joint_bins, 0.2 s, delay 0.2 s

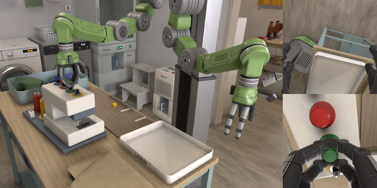R joints -32 45 22 40 129 136 -32, 583 119 1041, 0 0 -100, -98 -22 0, 0, tips 20 -3 146, 18 3 146, -18 4 146, -18 -3 145. L joints 95 -21 74 61 117 151 -125, 47 587 998, 0 0 -100, 84 55 0, 126, tips 18 74 147, 18 -74 147, -18 -74 147, -18 74 147. Torso joints 802. Base. Camera 619 1169 1422, -31 -87 -39, -94 33 1

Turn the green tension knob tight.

128 132 117 139 124 134 214 0 128 128 128 128 128 128 128 128 128 128 128 128 128 128 128 128 128 128 128 255 128 128 128 128 128 128 128 128 128 128 128 128 128 128 128 128
